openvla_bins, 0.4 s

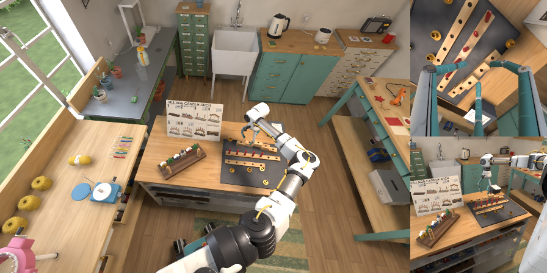R 313 18 1227, 0 56 83, -1 -83 56, 64, tips 0 -39 199, 33 19 199, -33 19 200. Base. Camera 1174, 0 -56 -83

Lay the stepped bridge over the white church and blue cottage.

169 134 152 129 148 156 93 128 128 128 128 128 128 128 128 128 128 128 128
